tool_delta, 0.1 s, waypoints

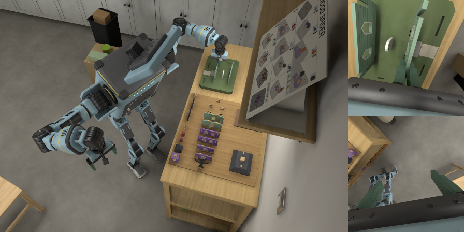R -339 1248 595, 0 100 0, -72 0 -69, 110. L 298 1523 1463, 0 100 -1, -96 0 28, 6. Base. Camera 1634, -1 83 56, 100 1 0

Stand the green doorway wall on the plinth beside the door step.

R500500500500500500500 L500500502500500499494 B500500500
